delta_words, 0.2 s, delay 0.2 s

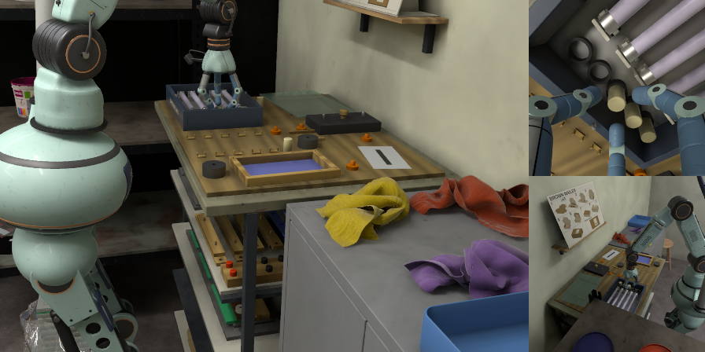R -111 421 1594, 1 100 1, 78 -1 63, 41, tips 0 -26 146, 23 13 146, -29 17 147. Base. Camera 495, 1 37 93, 100 -3 0

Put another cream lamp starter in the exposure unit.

R right 37 up 22 away 59 ccw 6 close 4t500499500i501501500m506496500 B500500500
